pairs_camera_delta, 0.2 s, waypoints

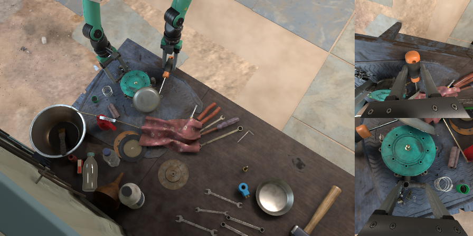R -247 -181 1477, 30 61 74, -74 64 -22, 60. L -36 -223 1478, -10 65 75, 95 28 -12, 33. Base. Camera 1351, -1 -35 -94

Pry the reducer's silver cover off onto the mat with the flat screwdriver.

R: position x=+0 y=+0 z=+0 rotation rx=-0.1 ry=-0.5 rz=-0.3 grip=-10 | L: position x=+35 y=+17 z=+0 rotation rx=-0.4 ry=+1.0 rz=+2.4 grip=-33 | base forward=+0 left=+0 turn_left=+0.0
